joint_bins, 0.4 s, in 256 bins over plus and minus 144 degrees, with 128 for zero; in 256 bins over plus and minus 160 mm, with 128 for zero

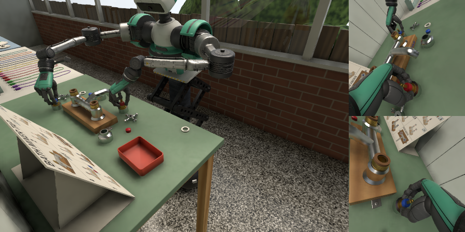R joints 100 40 -88 66 102 -56 -23, 679 -189 895, -1 -1 -100, 71 71 -1, 19, tips 15 29 124, 24 62 125, 6 64 125, -10 43 56, -22 42 51. L joints 97 58 -87 119 76 -56 20, 493 96 894, 0 0 -100, -71 71 0, 18, tips 15 -29 124, 24 -62 125, 6 -62 125, -10 -43 56, -22 -41 51. Torso joints 186. Base. Camera 943 839 1380, -61 -56 -56, -66 75 -4

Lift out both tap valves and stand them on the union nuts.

132 128 129 128 129 124 129 82 128 123 128 128 134 128 128 132 128 128 128 130 128 128 130 133 128 130 127 134 124 127 99 128 138 128 128 118 128 128 118 128 128 128 129 127 128 131 128 128 128 128
